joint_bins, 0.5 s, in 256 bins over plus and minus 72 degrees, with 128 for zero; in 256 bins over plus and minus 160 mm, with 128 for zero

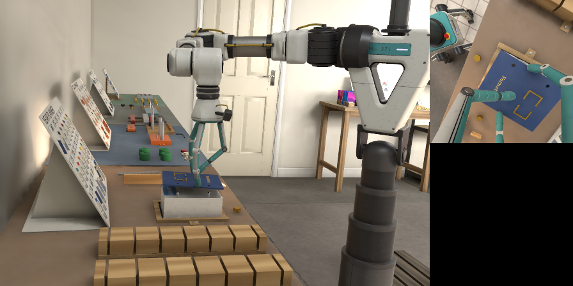R joints 84 73 -91 107 -92 84 -98, 433 -335 903, -4 2 -100, 67 -74 -4, 91, tips 0 23 184, 60 28 202, -59 29 201. Torso joints 369. Base. Camera 1400 330 1222, -82 -54 -19, -56 82 6

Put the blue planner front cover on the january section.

128 128 128 128 128 127 127 111 128 128 128 128 128 128 128 128 128 128 128 128 128
